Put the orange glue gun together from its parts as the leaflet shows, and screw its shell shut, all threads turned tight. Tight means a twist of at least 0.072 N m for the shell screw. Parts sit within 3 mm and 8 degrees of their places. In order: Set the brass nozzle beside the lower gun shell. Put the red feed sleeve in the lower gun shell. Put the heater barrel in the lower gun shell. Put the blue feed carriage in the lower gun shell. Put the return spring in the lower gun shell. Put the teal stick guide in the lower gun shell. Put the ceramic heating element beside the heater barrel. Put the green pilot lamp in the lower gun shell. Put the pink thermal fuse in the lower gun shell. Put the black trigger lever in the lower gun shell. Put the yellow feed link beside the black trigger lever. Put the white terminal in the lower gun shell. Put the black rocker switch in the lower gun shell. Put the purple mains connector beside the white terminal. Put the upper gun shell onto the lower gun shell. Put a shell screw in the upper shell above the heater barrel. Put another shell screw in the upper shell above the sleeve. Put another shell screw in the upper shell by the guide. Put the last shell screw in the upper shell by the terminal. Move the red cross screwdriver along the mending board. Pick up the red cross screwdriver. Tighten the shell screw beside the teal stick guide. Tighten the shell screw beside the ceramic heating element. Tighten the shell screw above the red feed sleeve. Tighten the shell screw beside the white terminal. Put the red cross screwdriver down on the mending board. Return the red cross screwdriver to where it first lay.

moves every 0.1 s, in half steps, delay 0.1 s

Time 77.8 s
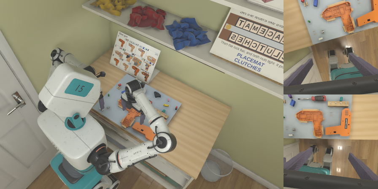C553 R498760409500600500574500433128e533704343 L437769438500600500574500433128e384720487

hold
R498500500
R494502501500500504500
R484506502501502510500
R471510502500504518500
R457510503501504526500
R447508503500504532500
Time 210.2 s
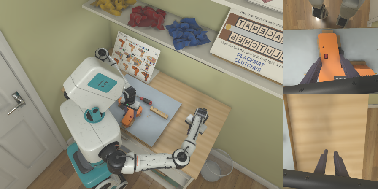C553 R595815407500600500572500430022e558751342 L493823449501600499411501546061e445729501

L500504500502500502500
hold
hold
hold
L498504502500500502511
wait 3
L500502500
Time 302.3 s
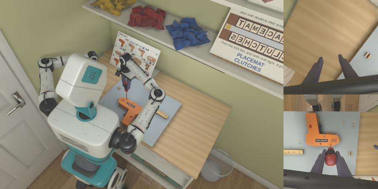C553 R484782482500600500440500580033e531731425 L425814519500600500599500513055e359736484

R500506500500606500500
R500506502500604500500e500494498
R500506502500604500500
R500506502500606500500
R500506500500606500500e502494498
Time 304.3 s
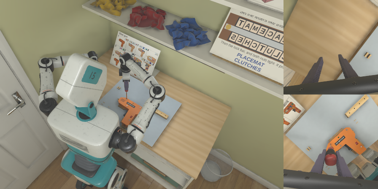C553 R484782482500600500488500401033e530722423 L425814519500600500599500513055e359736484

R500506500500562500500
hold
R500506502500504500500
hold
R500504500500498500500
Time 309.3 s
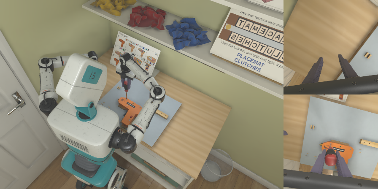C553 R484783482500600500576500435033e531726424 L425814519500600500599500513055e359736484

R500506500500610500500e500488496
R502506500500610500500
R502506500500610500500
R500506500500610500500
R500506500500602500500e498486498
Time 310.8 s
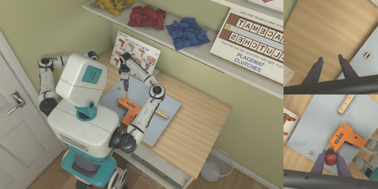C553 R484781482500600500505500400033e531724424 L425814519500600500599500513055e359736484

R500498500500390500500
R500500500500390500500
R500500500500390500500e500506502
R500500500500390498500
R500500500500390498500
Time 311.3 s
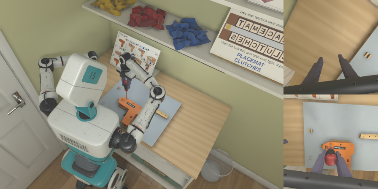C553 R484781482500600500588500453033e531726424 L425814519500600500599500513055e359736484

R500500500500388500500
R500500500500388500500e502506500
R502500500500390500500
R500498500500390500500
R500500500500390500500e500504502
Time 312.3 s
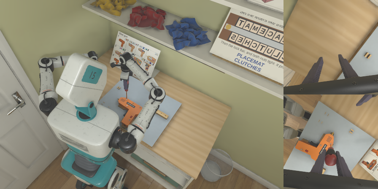C553 R484781482500600500498500600033e531731425 L425814519500600500599500513055e359736484

R500498500500388500500
R500500500500390500500
R500502500502396500500e500502502
R498508500500426500500
R500512500
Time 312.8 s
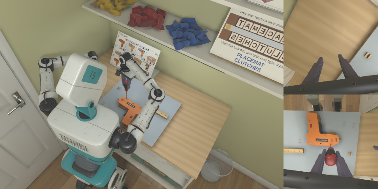C553 R484782482500600500415500553033e531732426 L425814519500600500599500513055e359736484

R500510500500530502500
R500506500500580500500
R500506500500602500500e500494500
R500506500500608500500
R500506500500610500500
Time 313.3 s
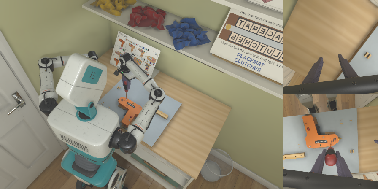C553 R484783482500600500451500587033e531732425 L425814519500600500599500513055e359736484

R500506500500608500500
R500506502500608500500e502492496
R500506502500608500500
R500506502500610500500
R500506500500610500500
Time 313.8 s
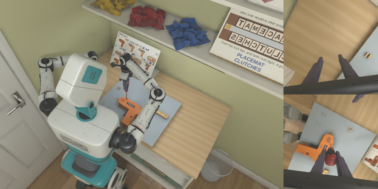C553 R484783482500600500547500588033e531730425 L425814519500600500599500513055e359736484

R500506500500608500500e502496498
R500506500500608500500
R500506502500608500500
R502506502500608500500e500492498
R502506500500610500500
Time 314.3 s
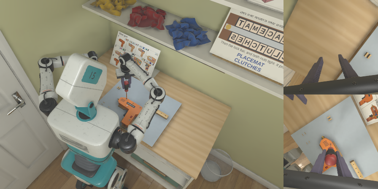C553 R484783482500600500600500508033e531728425 L425814519500600500599500513055e359736484

R500506500500610500500
R500506500500608498500e500494498
R500506500500608500500
R502506500500610500500e500490498
R502506500500610500500
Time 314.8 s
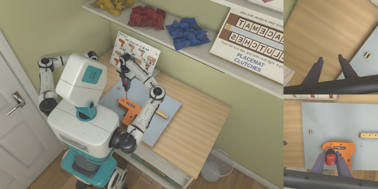C553 R484783482500600500560500420033e531726424 L425814519500600500599500513055e359736484

R500506500500608500500
R500506500500608500500e498490500
R500506500500608500500
R500506500500602500500
R500506500500566500500
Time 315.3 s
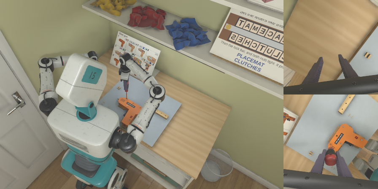C553 R484783482500600500466500406033e531724424 L425814519500600500599500513055e359736484

hold
hold
hold
R500498500500486500500
R500490500500464500500
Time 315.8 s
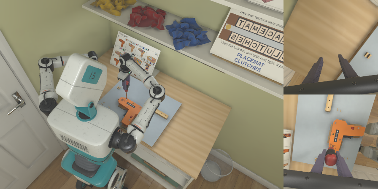C553 R484783482500600500450500413033e531724424 L425814519500600500599500513055e359736484

R502490500500432500500e498496500
R500496500500406500500e498500502
R500498500500392500500
R500500500500390500500
R500500500500390500500
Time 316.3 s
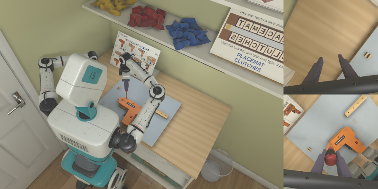C553 R484781482500600500525500403033e531725424 L425814519500600500599500513055e359736484

R500500500500390500500e500506502
R500500500500390500500
R500500500500390500500
R500500500500390500500
R500500500500388498500e498504502
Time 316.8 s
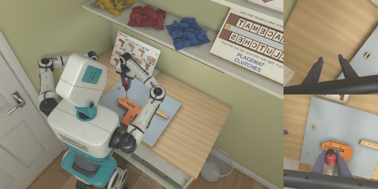C553 R484782482500600500596500472033e531728425 L425814519500600500599500513055e359736484

R500500500500388498500
R500498500500390500500
R500500500500390500500e502504500
R500500500500390500500
R500500500500390500500
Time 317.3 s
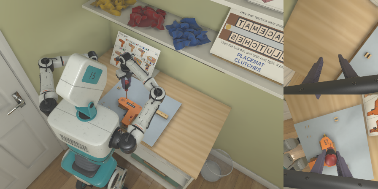C553 R484782482500600500572500569033e531730425 L425814519500600500599500513055e359736484

R500500500500390500500
R500500500500390500500e500502500
R500500500500388500500
R500498500500388500500
R500500500500390500500
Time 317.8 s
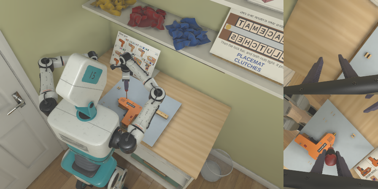C553 R484781482500600500477500597033e531732426 L425814519500600500599500513055e359736484

R500500500500390500500e500502500
R500500500500396500500
R500506500500426500500
R500514500
R500510500500530502500
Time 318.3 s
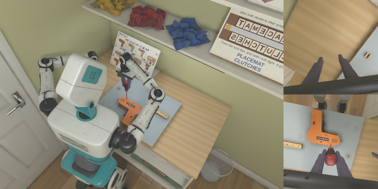C553 R484782482500600500412500548033e531733426 L425814519500600500599500513055e359736484

R500506500500580500500e502496498
R500506500500602500500
R500506500500608500500
R500506500500608500500e500496500
R500506502500608500500
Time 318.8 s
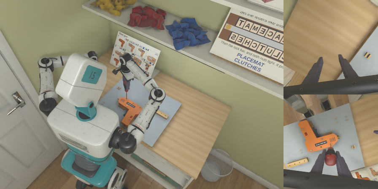C553 R484783482500600500470500595033e531732425 L425814519500600500599500513055e359736484

R500506502500608500500
R500506500500608500500
R500506500500608500500e500492500
R500506502500608500500
R500506502500608500500
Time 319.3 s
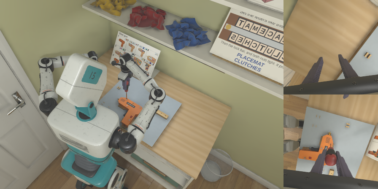C553 R484783482500600500563500577033e531731425 L425814519500600500599500513055e359736484

R500506500500610500500
R500506500500610500500e502492496
R500506500500608500500
R500506502500608500500
R500506502500608500500
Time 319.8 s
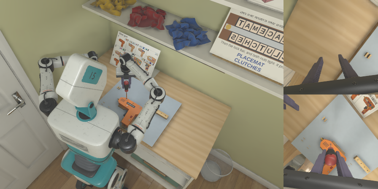C553 R484783482500600500599500488033e531729425 L425814519500600500599500513055e359736484

R500506500500608500500e500490498
R500506500500608500500
R502506500500608500500
R502506500500608500500
R500506500500610500500e500490498
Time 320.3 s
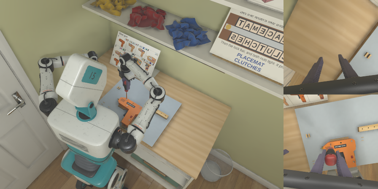C553 R484783482500600500544500410033e531727424 L425814519500600500599500513055e359736484

R500506500500610498500
R500506500500608498500
R502506500500600500500
R502506500500564500500e500492498
hold
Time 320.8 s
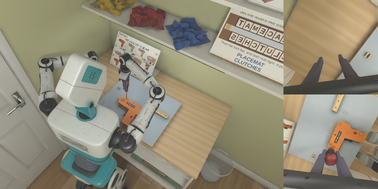C553 R484783482500600500454500411033e531725424 L425814519500600500599500513055e359736484

R500506500500506500500
hold
hold
R500498500500484500500
R500490500500464500500
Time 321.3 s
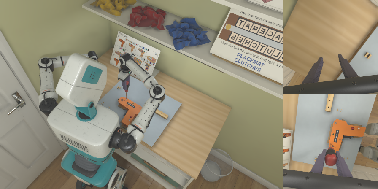C553 R484783482500600500451500413033e531724424 L425814519500600500599500513055e359736484

R500490500500432500500
R500496500500404500500
R500500500500392500500e500506502
R500498500500390500500
R500498500500390500500
